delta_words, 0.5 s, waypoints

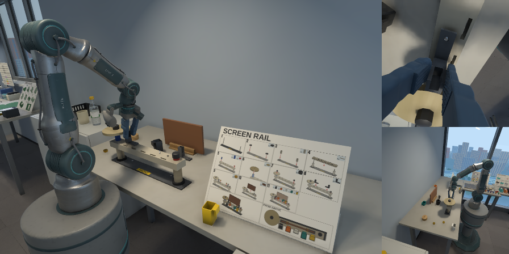R -340 422 1117, -22 96 17, -64 -1 -77, 23. Base. Camera 588, -2 34 94, 100 7 0

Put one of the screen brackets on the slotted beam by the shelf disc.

R left 1 up 9 near 2 open 15 B500500500
